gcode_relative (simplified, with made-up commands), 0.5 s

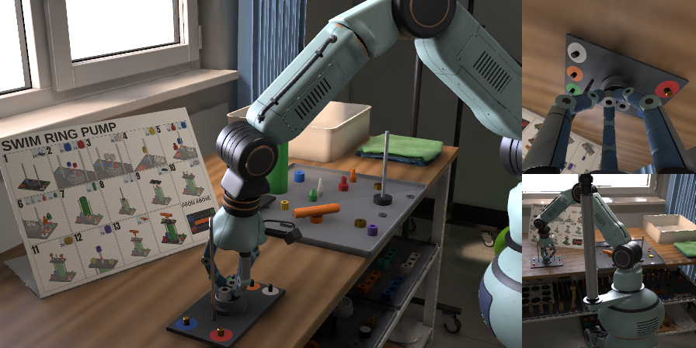R 456 288 53, 15 -11 -98, 36 93 -5, 15, tips 0 -15 146, 13 7 146, -14 8 146. Base. Camera 119 1156 565, 30 -90 -32, -95 -31 0

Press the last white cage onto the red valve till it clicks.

G91 G1 X0.2 Y-0.3 Z-9.5 A0.0 B0.0 C0.0 S0.0
M100 (thumb) 0.0 12.1 -8.9
M100 (index) -15.0 -8.4 -13.1
M100 (middle) 13.8 -9.3 -13.6
